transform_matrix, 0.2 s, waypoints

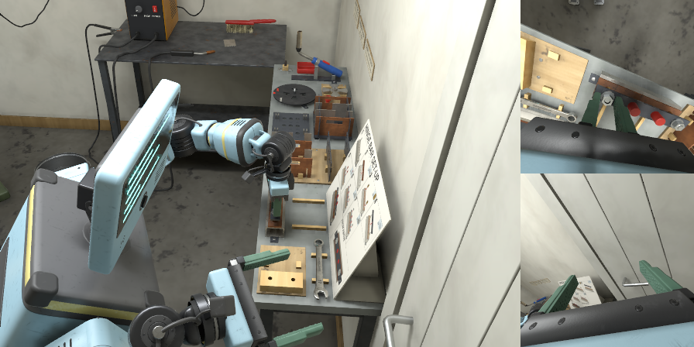R 413 -342 1260, 99 8 -7, 5 -96 -29, 110. L 592 198 911, 0 0 -100, 22 98 0, 25. Base. Camera 212 -747 1827, 26 75 -61, 95 -32 1
right matrix: 0.089 0.054 0.995 0.413 -0.280 -0.957 0.077 -0.342 0.956 -0.285 -0.070 1.260; gripper: 0.110
left matrix: -0.976 0.218 0.001 0.592 0.218 0.976 -0.004 0.198 -0.002 -0.003 -1.000 0.911; gripper: 0.025
base: 0.000 0.000 0.000

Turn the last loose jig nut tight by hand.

left matrix: -0.971 -0.240 0.003 0.591 -0.240 0.971 -0.003 0.197 -0.002 -0.003 -1.000 0.911
